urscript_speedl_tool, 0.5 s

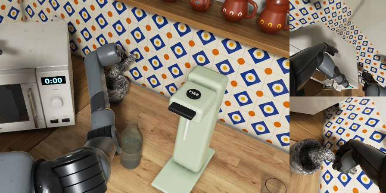R -52 744 1089, 47 82 33, -38 -14 91, 19, tips 17 28 123, 25 65 124, 6 62 124, -14 61 121. L -448 527 833, 78 40 49, 61 -26 -75, 96, tips 17 13 122, 29 -106 124, 6 -107 125, -18 -107 121. Camera 1831, 4 64 77, 100 -6 0

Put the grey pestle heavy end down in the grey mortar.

speedl(in_tool([0.014, 0.009, -0.007, -0.30, -0.16, -0.09]), a=5) # right
rq_move(242) # right
set_thumb([0.000, 0.000, 0.000]) # right
set_index([0.000, 0.000, 0.000]) # right
set_middle([0.000, 0.000, 0.000]) # right
set_ring([0.000, 0.000, 0.000]) # right
speedl(in_tool([0.000, 0.000, 0.000, 0.00, 0.00, 0.00]), a=5) # left
rq_move(0) # left
set_thumb([0.000, 0.000, 0.000]) # left
set_index([0.000, 0.000, 0.000]) # left
set_middle([0.000, 0.000, 0.000]) # left
set_ring([0.000, 0.000, 0.000]) # left
